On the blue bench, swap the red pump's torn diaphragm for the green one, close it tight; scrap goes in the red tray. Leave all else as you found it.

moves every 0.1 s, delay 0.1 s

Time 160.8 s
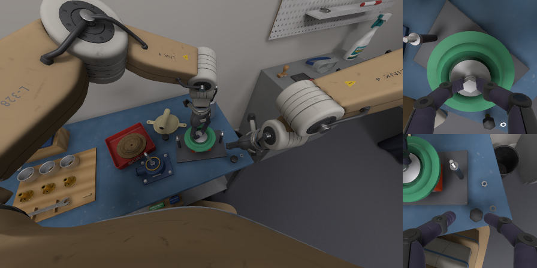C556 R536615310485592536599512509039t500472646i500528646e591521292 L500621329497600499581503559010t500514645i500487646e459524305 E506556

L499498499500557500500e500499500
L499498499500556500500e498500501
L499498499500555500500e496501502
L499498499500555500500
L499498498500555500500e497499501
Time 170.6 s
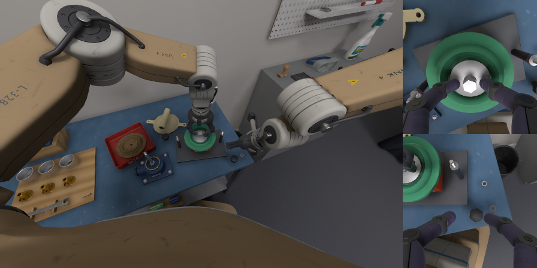C556 R536614310485592536599512509039t500472646i500528646e591520292 L500620329498600501600503496027t500522646i500478646e458526306 E506556

L499499498500447500500
L499499499500447500500e502507500
L499499499500447500500e502503500
L499498499500447500500e502499499
L499498499500447500500
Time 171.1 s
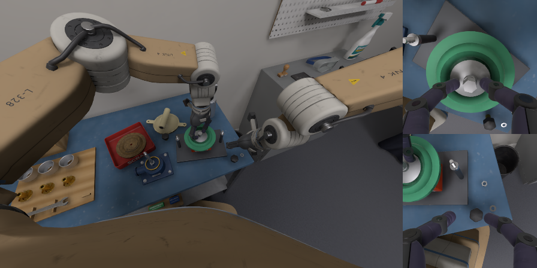C556 R536613310485592536599512510039t500472646i500528646e591520292 L500620329498600499561503579027t500522646i500478646e457530307 E506556

L499498499500447500500e500501501
L498499498500448500500e498501502
L498499499500447500500e497502502
L499499498500447500500e498501501
L499498499500448500500
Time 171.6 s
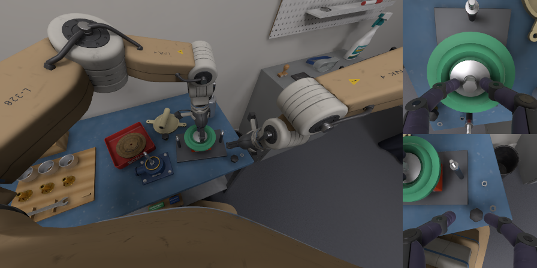C556 R536613310485592536599512510039t500472646i500528646e591520292 L500620329500600497462503593027t500522646i500478646e456530307 E506556

L499498499500447499500e495502503
L499500498500447499500e495500502
L499499498500447500500
L499499498500450500500e498501501
L499498499500467500500
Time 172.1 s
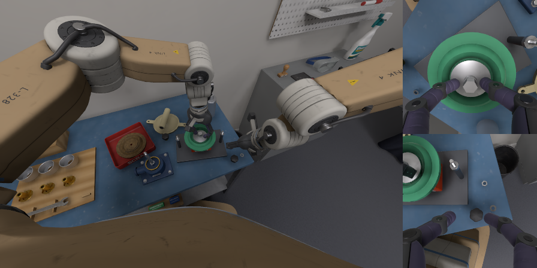C556 R536614310485592536599512510039t500472646i500528646e591520292 L500620329502600499403503525027t500522646i500478646e453531308 E506556

hold
L499499499500498500500
Lt500495500i500505500
Lt500497499i500504499
Lt500484494i500523491
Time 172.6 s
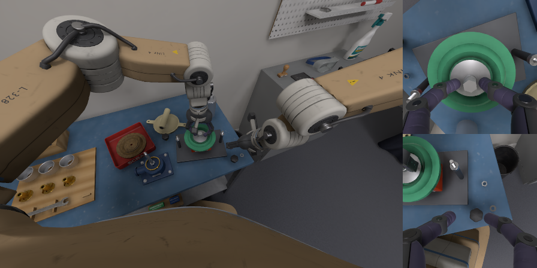C556 R536614310485592536599512509039t500472646i500528646e591520292 L500620329503600499401503514022t500519646i500480646e453531308 E506556

Lt500496501i500504501
Lt500501501i500500501
Lt500486494i500522490
Lt500471482i500541471
Lt500465476i500547461
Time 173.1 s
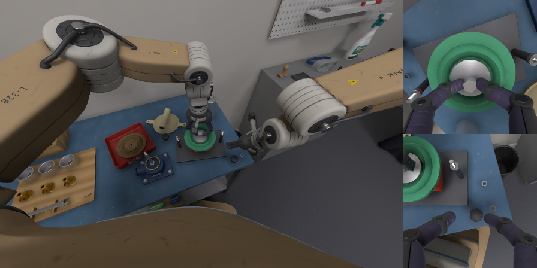C556 R536614310485592536599512509039t500472646i500528646e591520292 L500620329503600499401503514011t500515645i500487645e453531308 E506556

Li500546463
Lt500465477i500547462
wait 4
L500497498
hold
hold
L500497498500521500500
L500497498500542500500
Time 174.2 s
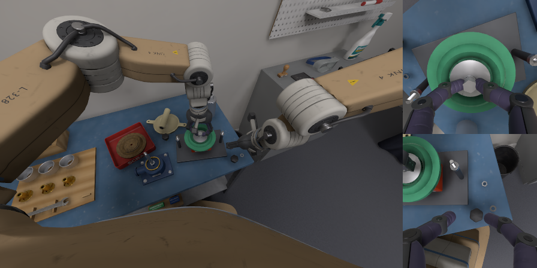C556 R536614310485592536599512509039t500472646i500528646e591520292 L500620329503600499401503516010t500513644i500487644e453531308 E506556

L500497498500552500500
L500497498500553500500e510487495
L500497498500553500500
L500497498500553500500
L500497498500553500500
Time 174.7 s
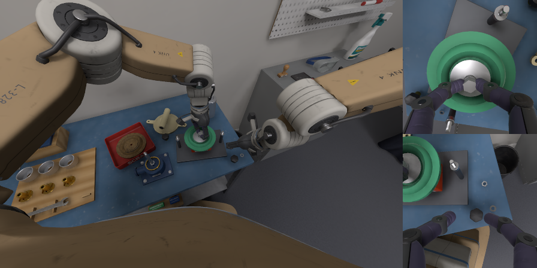C556 R536614310485592536599512509039t500472646i500528646e591520292 L500620329500600497462503593010t500514644i500487644e457524306 E506556

L500497498500553500500e507498497
L500497498500552500500e504503499
L499497498500552500500e502503500
L499497498501552500500
L499497498501553500500e502499499
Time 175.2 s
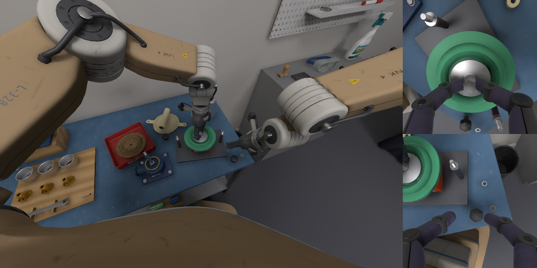C556 R536614310485592536599512510039t500472646i500528646e591520292 L500620329498600498553503585010t500513644i500487644e459523305 E506556

L499497498500552500500e501502500
L499497498500553500500e501502500
L499497498500553500500e500499500
L499497498500553500500e500500500
L499497498500553500500e498501501
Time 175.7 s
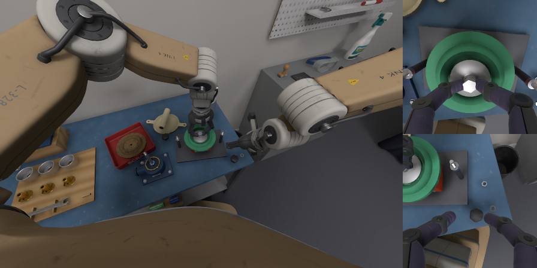C556 R536614310485592536599512509039t500472646i500528646e591520292 L500620329497600501600503506010t500513644i500487644e459523305 E506556

L499497498500553500500
L499497498500553500500e497499501
L499497499500550500500
L499497499500532499500
hold
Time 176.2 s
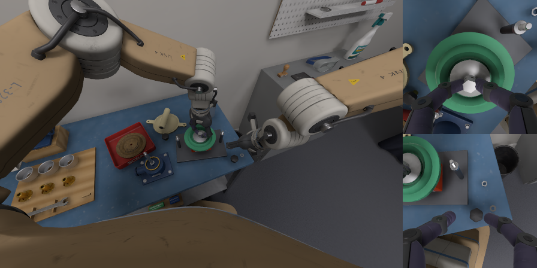C556 R536614310485592536599512509039t500472646i500528646e591520292 L500620329498600503574503432010t500513644i500487645e458522305 E506556

L500497499500502500500
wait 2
Lt500473485i500540474
Lt500490496i500516494
Lt500501500i500499500
Lt500503500i500497500
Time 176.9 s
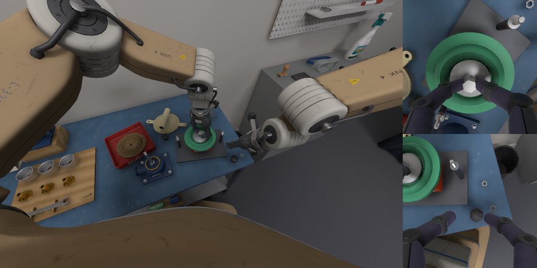C556 R536614310485592536599512509039t500472646i500528646e591520292 L500620329499600503571503429011t500514644i500486645e458522305 E506556

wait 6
Li500501499
hold
L498500499
hold
hold
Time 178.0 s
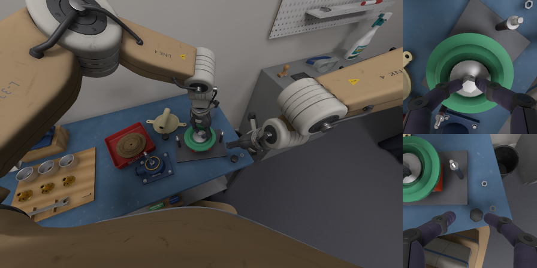C556 R536614310485592536599512509039t500472646i500528646e591520292 L500620329499600503570503429017t500517644i500483645e458522305 E506556

hold
L499489498
L498480498e496492501
L494475499502500500500
L487478500503500500500t500502501i500497501
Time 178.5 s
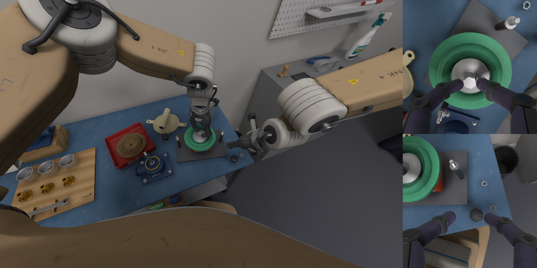C556 R536614310485592536599512509039t500472646i500528646e591521292 L500617329499600503570503429017t500517644i500484645e457520305 E506556

L471489501504500501500t500503501i500496501
L456498503506500501500t500504501i500496501
L448503504506500501500t500503501i500497501
L446504503506500501500
L447504503506500501500i500499501
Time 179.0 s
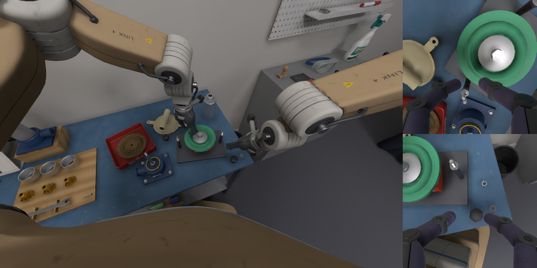C556 R536615310485592536599512509039t500472646i500528646e591521292 L484614331498599512570510430024t500521645i500480646e441515308 E506556

L447504503507500501500t500501500
L448504503507500501500e453506498
L448504503506500501500e451512496
L447505504506500501500e448516492
L448504504507500502500e451515488
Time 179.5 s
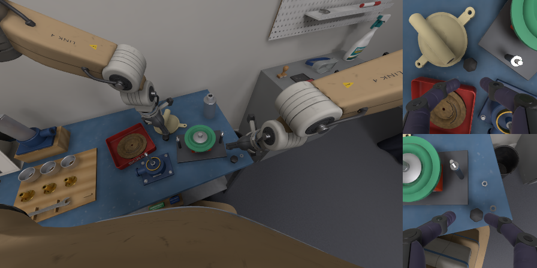C556 R536616310485592536599512510039t500472646i500528646e591522292 L456617333497597523570519431027t500522646i500479647e416517307 E506556

L447505504507500502500
L449504504507500501500e450516478
L450504503506500501500e453516475
L453503502506500501500
L463502503505500501500
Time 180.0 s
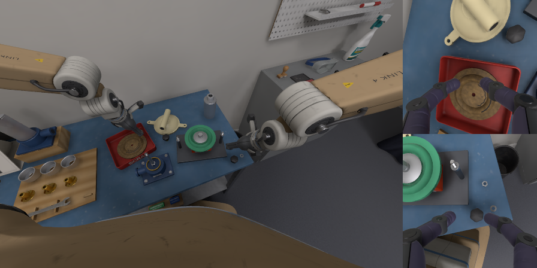C556 R537616310485592536599512510039t500472646i500528646e591522292 L429620336496594534570527434027t500522646i500479647e390524297 E506556

L474501502504499501500
L486500500
hold
hold
hold
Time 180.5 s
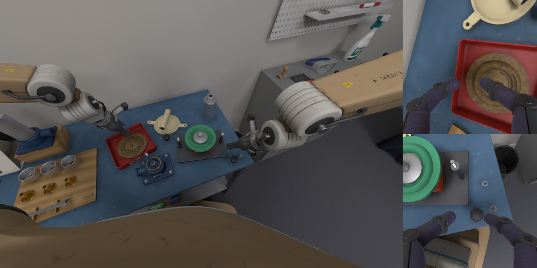C556 R537616310485592536599512510039t500472646i500528646e592522292 L417621337495592539570532436027t500522646i500479647e380527289 E506556

hold
L501498499
L503498500
hold
hold
hold
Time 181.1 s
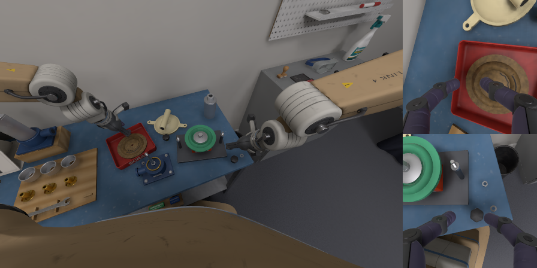C556 R537616310485592536599512509039t500472646i500528646e591522292 L418621338494592539570532436027t500522646i500479647e381527290 E506556

B499501502
B496507509
B492516520
B487526531
L497499498 B483534542
B479540550
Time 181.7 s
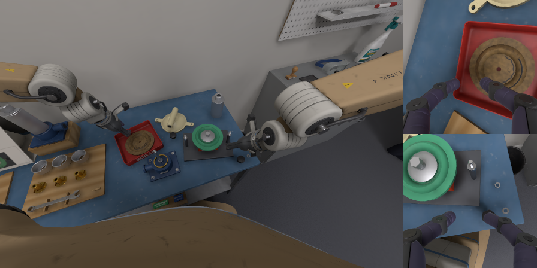C556 R536616310485592536599512510039t500472646i500528646e587522293 L417621337494592539570532436027t500522646i500479647e376527286 E506556

B475546558
B473550562
B472552565
B471552565
B472550563
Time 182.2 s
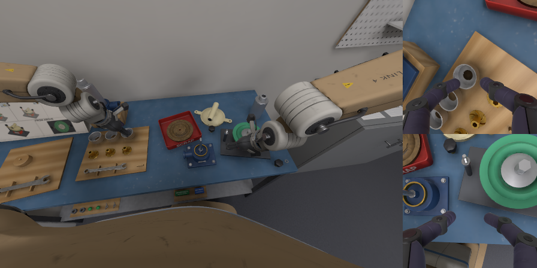C556 R537616310486592536599512509039t500472646i500528646e587522293 L418621337495592539570532436027t500522646i500479647e376527285 E506556

B475546558
B479540550
B482533541
B487525530
B492516519
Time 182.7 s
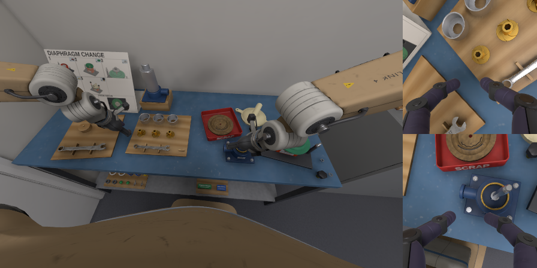C556 R537616310486592536599512510039t500472646i500528646e593522292 L419621338495592539570532436027t500522646i500479647e382527290 E506556

B497507509
hold
hold
hold
hold
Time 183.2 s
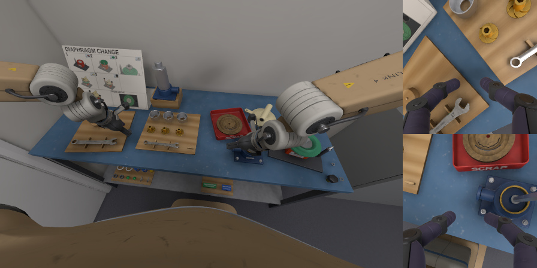C556 R537616310485592536599512509039t500472646i500528646e592522292 L418621338494592539570532436027t500522646i500479647e381527290 E506556

E504500
R501499499 L501498499 E522495
E551488
E579481
E593477
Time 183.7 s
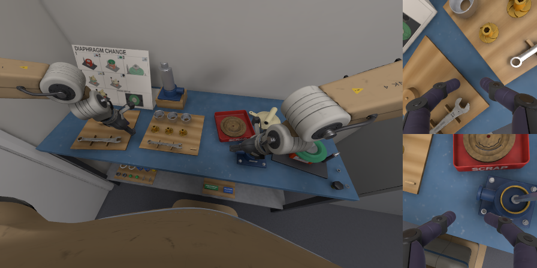C555 R542616308488592537599512503039t500472646i500528646e596522286 L426621343497592539565532431027t500522646i500479647e385527298 E510555

E583480
E554487
hold
hold
hold
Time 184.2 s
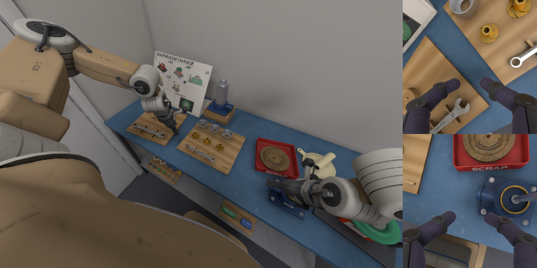C550 R568618286502592538593512466039t500472646i500528646e609524246 L472623362512592538535532412027t500522646i500479647e418529335 E532550

hold
hold
hold
L490500502496487496500i500499500
L479501505492473491500t500501500
L472502507490464489500
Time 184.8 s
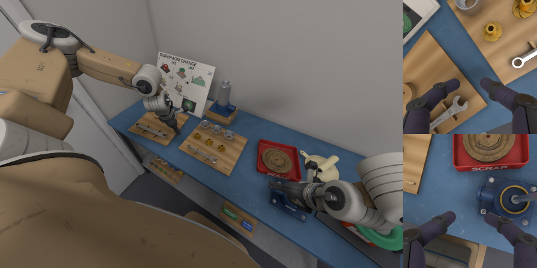C550 R568618285502592538593512465039t500472646i500528646e609524245 L469624363511593535552524418028t500522646i500478647e415530334 E532550

L470502508489460488500t500501500i500499500e478510491
L469503508489458489500e480511491
L469503508489457491500t500501500i500499500
L469502509490457492500i500499500
L469502509490458493500t500501500i500498500
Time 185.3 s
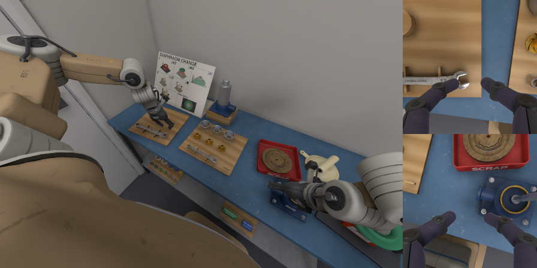C550 R568618285503592538593512465039t500472646i500528646e610524245 L455626367508597524594501467030t500524646i500477647e406534330 E532550

L469502508491458494500t500501500i500499500
L469502508491457495500t500502500i500499500
L469502508491457496500t500501500i500499500
L470502509492457497500t500501500
L469503508492456499500i500499500
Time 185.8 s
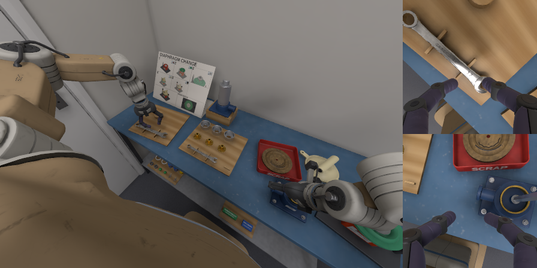C550 R568618285503592538593512465039t500472646i500528646e610524245 L438628372504599511590491543033t500525646i500475647e403536327 E532550

L471502508492458500500t500501500i500499500
L473502507493461501500e513501509
L478501506495469501500
L487499503498482501500
L495499499499493501500
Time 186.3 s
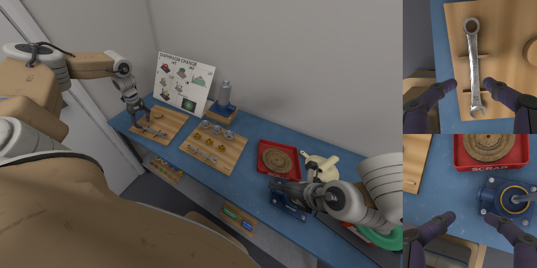C550 R568618285503592538593512465039t500472646i500528646e610524245 L424630376501600500542500591035t500526646i500474647e406538330 E532550

hold
hold
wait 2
L499498499
L498498498
hold
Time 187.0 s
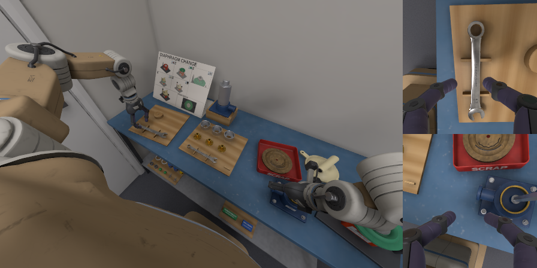C550 R568618285503592538593512465039t500472646i500528646e610524245 L424630376501600500541500591035t500526646i500474647e407538330 E532550

hold
hold
L507499502501501500500
L513501505i500502500
L511507504500501501500t500496499i500507498
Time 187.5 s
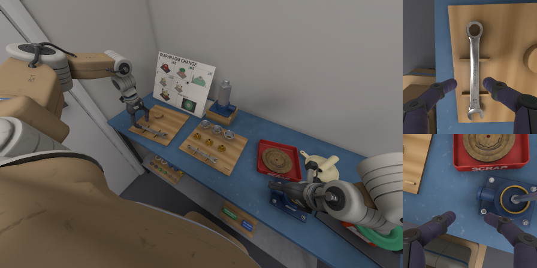C550 R568618285503592538593512465039t500472646i500528646e610524245 L426630377501600500542499591035t500526646i500475647e409538331 E532550

L505513501t500497500i500502500
L501517499t500493498i500510497
L500517498t500499501i500500501
L500516498t500496499i500507498
L500514498t500502501i500496501
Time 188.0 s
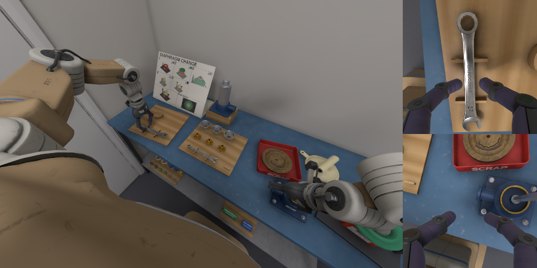C550 R568618285503592538593512465039t500472646i500528646e610524245 L427639378500600500542500591023t500521645i500482646e413542333 E532550

L501508498
hold
L500498499i500498501
hold
hold
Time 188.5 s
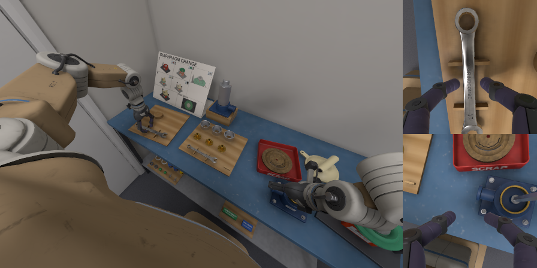C550 R568618285503592538593512465039t500472646i500528646e610524245 L427642378500600500542500591028t500523646i500478646e413544333 E532550

L501501498
L501504498
hold
L500500498
hold
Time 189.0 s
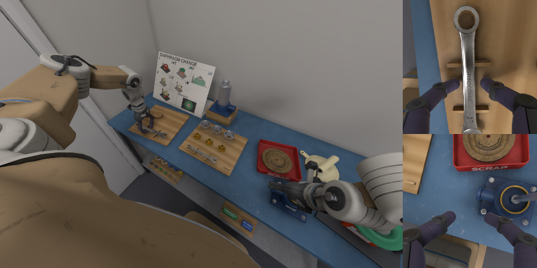C550 R568618285503592538593512465039t500472646i500528646e610524245 L427644378500600500542500591028t500523646i500478647e414545333 E532550

hold
Lt500495500i500506500
Lt500496499i500506498
Lt500484494i500524490
Lt500496500i500504500
Lt500499500i500502500
Lt500484493i500523489
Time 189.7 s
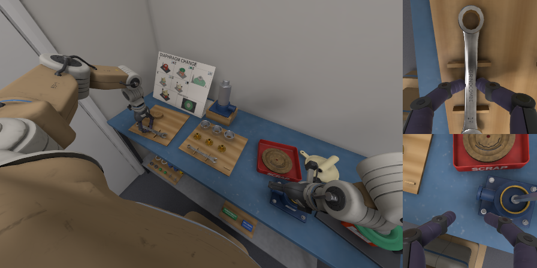C550 R568618285503592538593512465039t500472646i500528646e610524245 L427644378500600500542500591013t500516645i500486645e414545333 E532550

Lt500470482i500542470
Lt500465477i500547462
Li500546463
Lt500465478i500547463
Lt500466478i500547462
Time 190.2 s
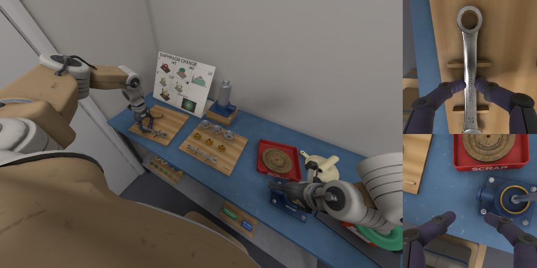C550 R568618285503592538593512465039t500472646i500528646e610524245 L427644378500600500542500591010t500514644i500487644e414545333 E532550

Lt500470481i500546463
L500501498500500500500t500476484i500540467
Lt500476485
Lt500509507i500494505
Lt500508507
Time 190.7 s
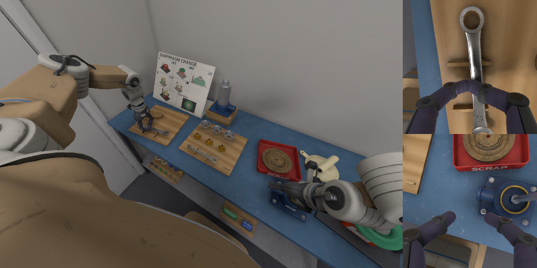C550 R568618286503592538593512465039t500472646i500528646e610524245 L427643378500600500542500591000t500504639i500494642e413544333 E532550

Lt500506504i500503500
Lt500491496i500527485
L500499499500500500500t500481488i500540471
Li500537473
Lt500482489i500535474
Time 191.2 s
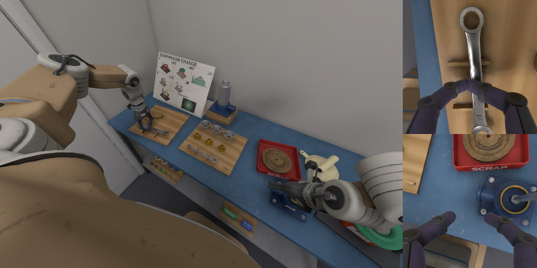C550 R568618286503592538593512465039t500472646i500528646e610524245 L427642378500600501542499591000t500504641i500495644e413544333 E532550

Lt500483489i500534474
Lt500484489i500533474
Lt500485489i500532474
Lt500491493i500525481
Lt500507500i500503495
Lt500523505i500480504
Lt500526505i500473505
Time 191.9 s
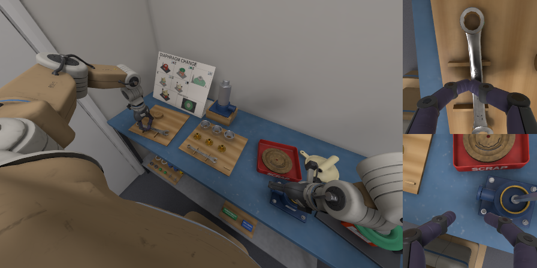C550 R568618285503592538593512465039t500472646i500528646e610524245 L427642378500600500542500591000t500508639i500495642e413544333 E532550

Lt500523506i500477505
Lt500517505i500490501
Lt500502502i500498500
Lt500497500
Lt500495500i500501500
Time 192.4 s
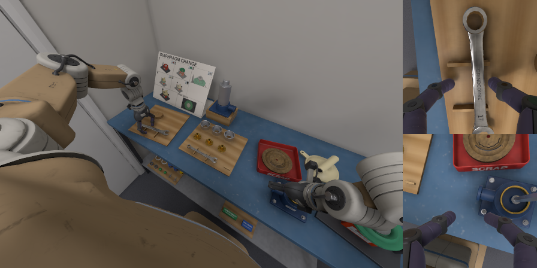C550 R568618285503592538593512465039t500472646i500528646e610524245 L427643378500600500542500591046t500533646i500471647e413544333 E532550

hold
Lt500498500i500502499
hold
L500492498
L500483498t500498500
L501475498i500501500
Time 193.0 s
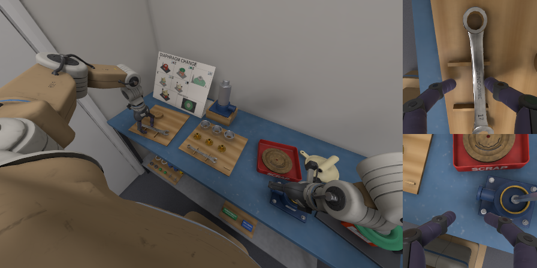C550 R568618285503592538593512465039t500472646i500528646e610524245 L427642378500600501542499591039t500528646i500473647e412544332 E532550

L500472498
L500473498
L500478498
L501486498
L501493499
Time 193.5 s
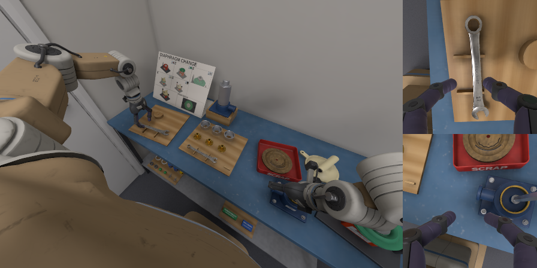C550 R568618285503592538593512465039t500472646i500528646e610524245 L427630378500600501542499591036t500527646i500474646e409538331 E532550

hold
hold
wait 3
L501498498
hold
hold
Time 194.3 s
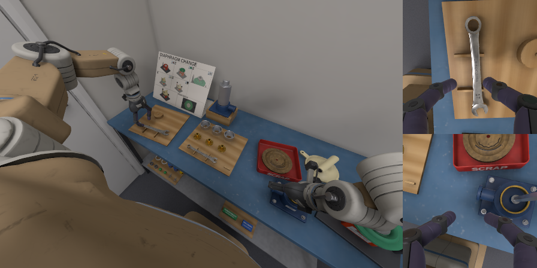C550 R568618285503592538593512465039t500472646i500528646e610524245 L428629378500600500542500591036t500527646i500474646e409537331 E532550

L503502504500497500500
L505507509500494500500i500501500
L505513507t500494499i500509498
L502515502t500497500i500503500
L500517499500500500500t500491497i500514496
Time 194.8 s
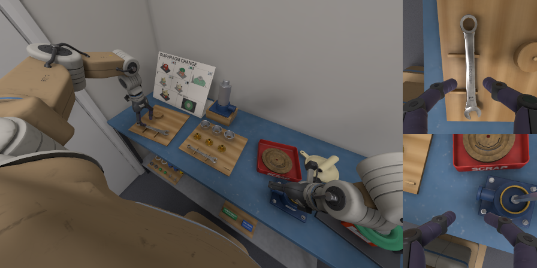C550 R568618285503592538593512465039t500472646i500528646e610524245 L429632381500600500537500593032t500525646i500476646e414540333 E532550

L500517498t500501501i500498501
L501516498t500497500i500505499
L500514498t500503502i500494502
L500508499
hold
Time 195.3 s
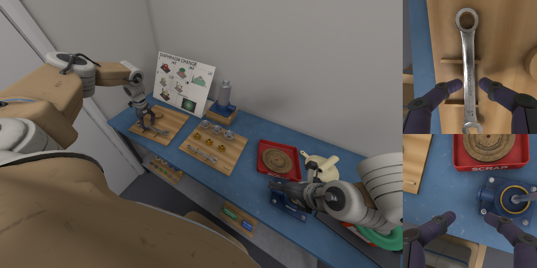C550 R568618285503592538593512465039t500472646i500528646e610524245 L429642381500600499537500593024t500521646i500481646e417545334 E532550

hold
hold
L501501498
L500503498
L500502498
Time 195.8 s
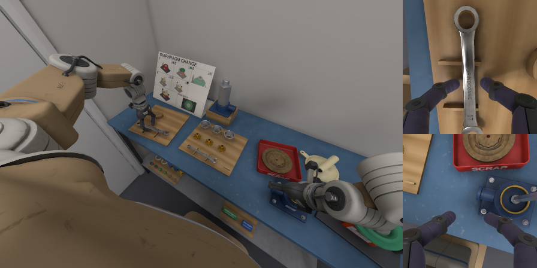C550 R568618285503592538593512465039t500472646i500528646e610524245 L429643381500600500537500593028t500523646i500478646e418546334 E532550

hold
hold
hold
Lt500489500i500511500
Lt500490497i500513496
Lt500496500i500503500
